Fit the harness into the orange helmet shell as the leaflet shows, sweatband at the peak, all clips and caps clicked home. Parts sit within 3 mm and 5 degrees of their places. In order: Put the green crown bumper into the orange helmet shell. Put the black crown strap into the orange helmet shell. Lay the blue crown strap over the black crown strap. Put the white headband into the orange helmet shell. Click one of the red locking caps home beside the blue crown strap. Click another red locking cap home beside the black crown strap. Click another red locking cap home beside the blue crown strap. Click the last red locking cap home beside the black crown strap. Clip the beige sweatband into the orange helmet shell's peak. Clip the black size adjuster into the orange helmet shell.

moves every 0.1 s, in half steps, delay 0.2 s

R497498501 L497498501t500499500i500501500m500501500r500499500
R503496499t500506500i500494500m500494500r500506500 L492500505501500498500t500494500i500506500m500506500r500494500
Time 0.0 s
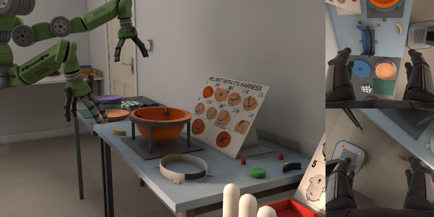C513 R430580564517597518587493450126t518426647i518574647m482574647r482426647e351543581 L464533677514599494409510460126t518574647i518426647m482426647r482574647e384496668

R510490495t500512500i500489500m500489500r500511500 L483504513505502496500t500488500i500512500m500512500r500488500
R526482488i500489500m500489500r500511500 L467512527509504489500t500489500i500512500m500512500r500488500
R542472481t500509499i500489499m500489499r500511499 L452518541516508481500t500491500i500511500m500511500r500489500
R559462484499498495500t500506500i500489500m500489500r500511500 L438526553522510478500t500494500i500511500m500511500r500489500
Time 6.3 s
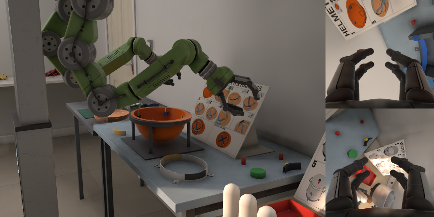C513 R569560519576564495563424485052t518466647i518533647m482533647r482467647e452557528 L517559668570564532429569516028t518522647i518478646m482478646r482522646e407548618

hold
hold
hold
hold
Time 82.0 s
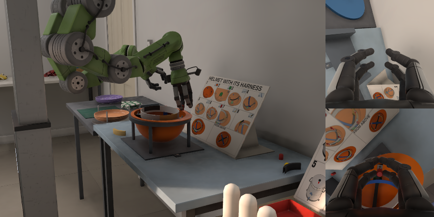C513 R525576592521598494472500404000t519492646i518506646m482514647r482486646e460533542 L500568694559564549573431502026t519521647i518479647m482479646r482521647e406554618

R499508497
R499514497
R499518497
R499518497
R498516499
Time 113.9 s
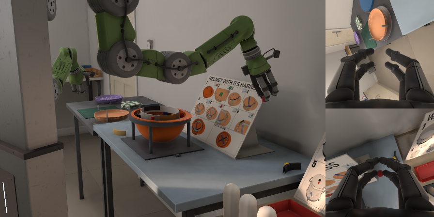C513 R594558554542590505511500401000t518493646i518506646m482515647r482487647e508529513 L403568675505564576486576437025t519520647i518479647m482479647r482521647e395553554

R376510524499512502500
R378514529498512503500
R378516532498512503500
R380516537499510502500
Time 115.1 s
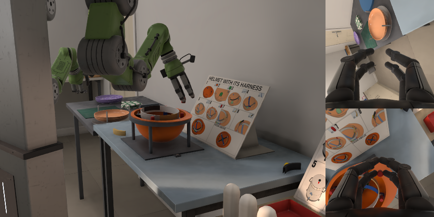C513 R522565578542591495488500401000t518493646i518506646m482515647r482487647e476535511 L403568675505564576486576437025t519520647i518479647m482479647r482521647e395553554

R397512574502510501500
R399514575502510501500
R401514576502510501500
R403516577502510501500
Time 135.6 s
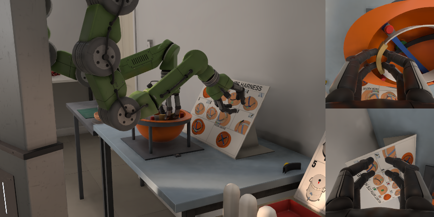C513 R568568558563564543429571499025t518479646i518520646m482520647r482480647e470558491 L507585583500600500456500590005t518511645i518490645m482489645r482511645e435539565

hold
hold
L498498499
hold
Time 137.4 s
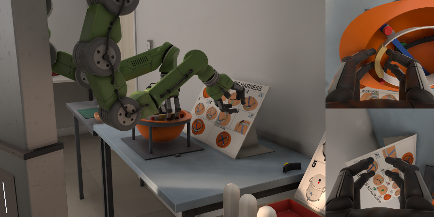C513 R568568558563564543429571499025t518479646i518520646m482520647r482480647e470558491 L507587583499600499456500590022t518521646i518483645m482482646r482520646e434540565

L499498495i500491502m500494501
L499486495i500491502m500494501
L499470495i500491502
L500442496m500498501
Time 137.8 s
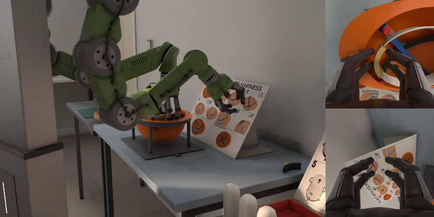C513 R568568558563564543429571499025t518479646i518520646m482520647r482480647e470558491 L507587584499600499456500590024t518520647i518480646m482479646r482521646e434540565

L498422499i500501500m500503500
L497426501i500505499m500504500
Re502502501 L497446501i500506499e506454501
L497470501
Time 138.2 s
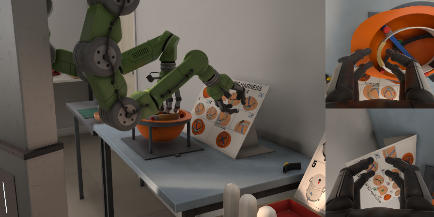C513 R568568558563564543429571499025t518479646i518520646m482520647r482480647e470558490 L507575583499600500456500590030t518520647i518474647m482476647r482521646e435535565

L497488501m500501500
hold
Li500501500
hold
B507502500
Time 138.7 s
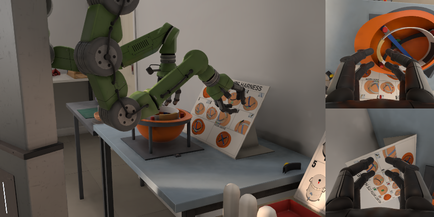C513 R568568558563564543429571499025t518479646i518520646m482520647r482480647e470559491 L507569583499600499456500590026t518520647i518479647m482479647r482521646e436529565

B519506501
B532509501
B539511501
B539511501
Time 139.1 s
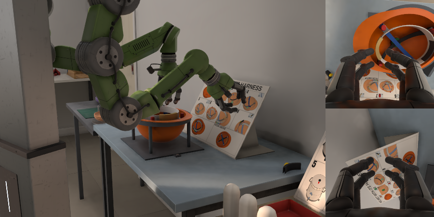C513 R569567561563564544429571499025t518479646i518520646m482520647r482480647e472559494 L508569586499600500456499590025t518520647i518479647m482479647r482521646e437529568

B532509501
B518505501
hold
hold
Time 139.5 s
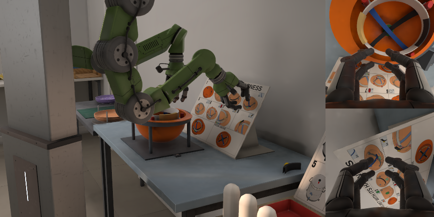C513 R577569579563565543429570498025t518479646i518520646m482520647r482480647e478559508 L516571604498600499455501589025t518520647i518479647m482479647r482521646e443529582

hold
hold
hold
hold
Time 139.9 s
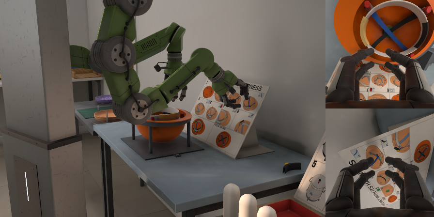C513 R575567575563564544429571499025t518479646i518520646m482520647r482480647e478559508 L514569600499600500455500590025t518520647i518479647m482479647r482521646e443529583

hold
hold
hold
hold
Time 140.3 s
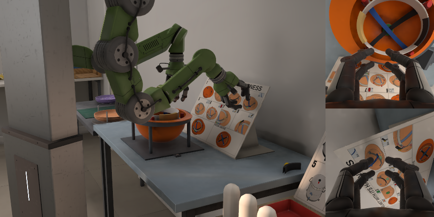C513 R577569578563565543429570498025t518479646i518520646m482520647r482480647e479559509 L516570603499600499455500589025t518520647i518479647m482479647r482521646e444529584

R496502488501504505500 L488498512504496498500
R497512477503510514500 L480500530508492495500
R497522451507520527500 L460500555514484492500
R496532430507530539500 L442498573521478489500
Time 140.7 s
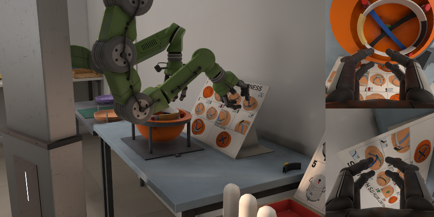C513 R576569575562566543427569500025t518479646i518520646m482520647r482480647e479559509 L514569603500600501454499589025t518520647i518479647m482479647r482521646e443529583

R500542411508540549500 L426496588526470483500
R509552403508546554500 L419496596528468480500
R527560404505552554500 L417498604528468477500
R544566415501554552500 L418498605528468477500
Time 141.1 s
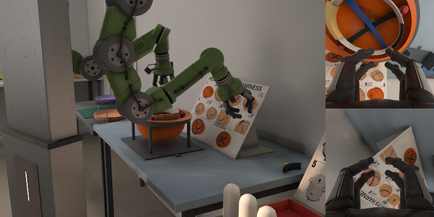C513 R576577560550580534413545522025t518479646i518520646m482520647r482480647e480558509 L502569619508598516439492579025t518520647i518479647m482479647r482521646e432535583

R562566428496556549500 L419500608526468476500
R575566438493556547500 L419500608527468474500
R587562448490558543500 L417500607526468472500
R592558452488558539500 L417498604526470469500
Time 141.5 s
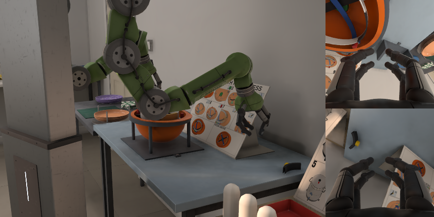C513 R585591543529594520418514555025t518479646i518520646m482520647r482480647e493556512 L486568641519591536422492562025t518520647i518479647m482479647r482521646e418545582

R589550458487554534500 L417498604524472468500e452522471
R579544459485546528500 L417500604523472465500
R558534465487532518500 L422498598522474467500
R537528473492520509500 L431498587520478470500
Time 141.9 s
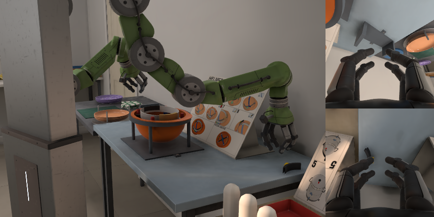C513 R603603534506600506443499582025t518479646i518520646m482520647r482480647e520548516 L470568663528579555410502544025t518520647i518479647m482479647r482521646e407551577

R515522486 L447498564513486478500
R504514493 L464500541509490485500
R499506497499500497500 L481498519
L491500507504498498500
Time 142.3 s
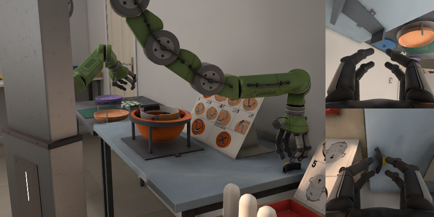C513 R610609529499600500454499589025t518479646i518520646m482520647r482480647e534539517 L458568679534566567407515533025t518520647i518479647m482479647r482521646e404554574

hold
hold
hold
hold
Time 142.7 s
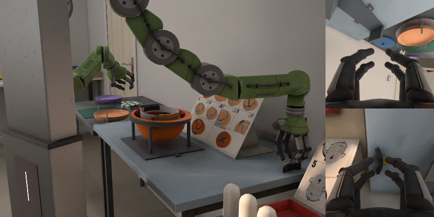C513 R610610529500600500454500589025t518479646i518520646m482520647r482480647e534539517 L457568681534564569407516532025t518520647i518479647m482479647r482521646e403555573

hold
hold
R497496501
R496496502
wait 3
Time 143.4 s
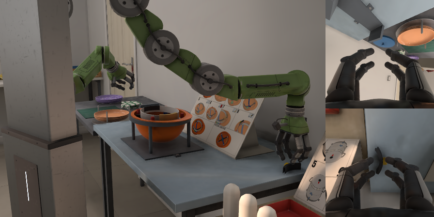C513 R610609529500600500454500589025t518479646i518520646m482520647r482480647e534539517 L457568681534564569407516532025t518520647i518479647m482479647r482521646e403555573

R496502500500502500500
R496508500
R495520501500504500500
R495526501
R496524500
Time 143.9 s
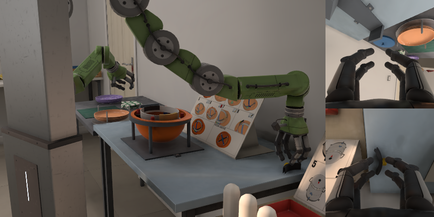C513 R610611529500600500455500589025t518479646i518520646m482520647r482480647e534539517 L457568681534564569407516532025t518520647i518479647m482479647r482521646e403555573

R497514501
R500506500
hold
hold
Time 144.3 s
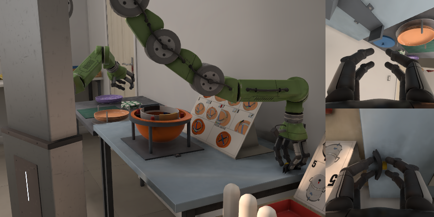C513 R610615529500600500456500590025t518479646i518520646m482520647r482480647e535539517 L457568681534564569407516532025t518520647i518479647m482479647r482521646e403555573

hold
Rt500504500i500495500m500495500r500505500
hold
Rt500505500m500495500r500505500
Rt500505500i500495500m500495500r500505500
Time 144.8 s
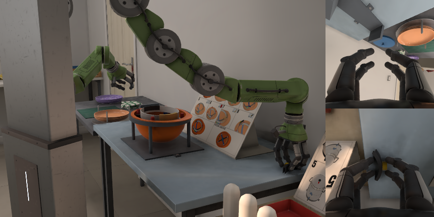C513 R610616529500600500456500590023t518480646i518520646m482520647r482481647e535539517 L457568681534564569407516532025t518520647i518479647m482479647r482521646e403555573

Rt500504500i500495500m500495500r500505500
Rt500504500i500495500m500495500r500505500
Rt500505500i500495500m500495500r500505500
Rt500501500i500499500m500499500r500501500
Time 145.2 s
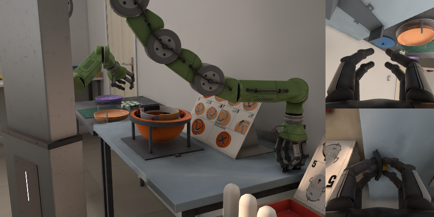C513 R610616529500600500456500590011t518486646i518514647m482513647r482487647e535539517 L457568681534564569407516532025t518520647i518479647m482479647r482521646e403555573

Rt500509496i500485493m500484493r500516493
Rt500519489i500471483m500471483r500529483
Rt500526484i500462475m500462474r500538474
Ri500464476
R496492500m500464476r500536476
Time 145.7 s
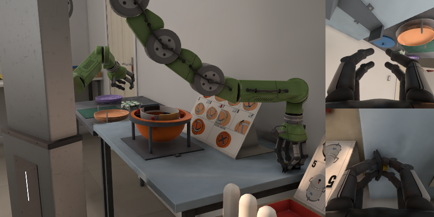C513 R610616529500600500456500590004t518490646i518510646m482510646r482490646e535539517 L457568681534564569407516532025t518520647i518479647m482479647r482521646e403555573

R496486500t501524486i500465477
R495474501
R491460507
R477450514
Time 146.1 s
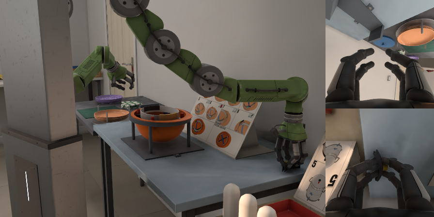C513 R609615529500600500456500590003t518490645i518510646m482510646r482490646e534540517 L457568681534564569406516532025t518520647i518479647m482479647r482521646e403555573

R460446525
R437444535
R417442541
R403444545499502502500
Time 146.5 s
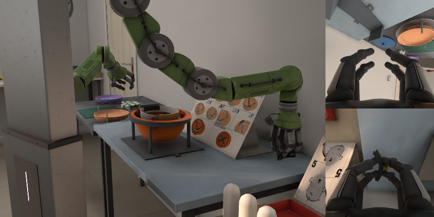C513 R604605533501600500456500590003t518490645i518510646m482510646r482490646e529542518 L457568681534564569406516532025t518520647i518479647m482479647r482521646e403555573

R399446547
R397450550
R396454552
R395460554
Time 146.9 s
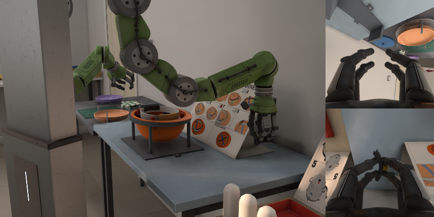C513 R585593542501600500457501590003t518490645i518510646m482510646r482490646e515548519 L457568681534564569406516532025t518520647i518479647m482479647r482521646e403555573

R397462555e437482500 Le502502501
R396462557
R395462558501502503500
R396464561
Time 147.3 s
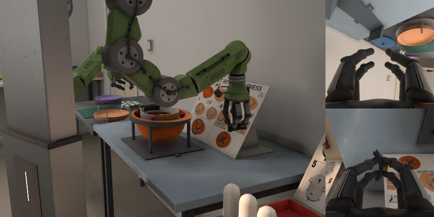C513 R565585553501600500457501590003t518490645i518510646m482510646r482490646e501548519 L457567681534564569406516532025t518520647i518479647m482479647r482521646e403555574

R398462565
R402462567
R405464569
R406468572
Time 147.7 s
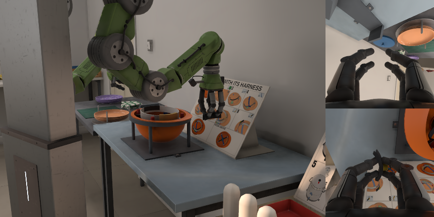C513 R544577566501600500458501591003t518490645i518510646m482510646r482490646e490544519 L457568681534564569406516532025t518520647i518479647m482479647r482521646e403555574

R405472576
R408480580501502503500
R409488585
R414494588
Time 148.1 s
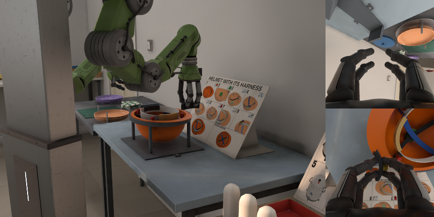C513 R525571581501600500458501591003t518490645i518510646m482510646r482490646e486537520 L457568681534564569406516532025t518520647i518479647m482479647r482521646e403555574

R417496592
R418498593
R420502594
R424506595
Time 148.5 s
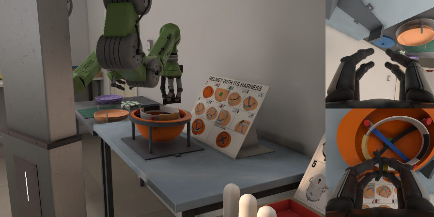C513 R508570599501600499458501591003t518490645i518510646m482510646r482490646e485535529 L457568681534564569406516532025t518520647i518479647m482479647r482521646e403555574

R430510593502502501500
R441514579
R454520561
R470522538
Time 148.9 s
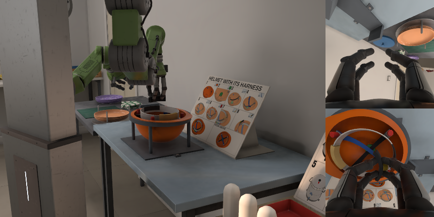C513 R493572618500600499459501591003t518490645i518510646m482510646r482490646e483536545 L457568681534564569406516532025t518520647i518479647m482479647r482521646e403555574

R486518520
R495510504
hold
R499500497
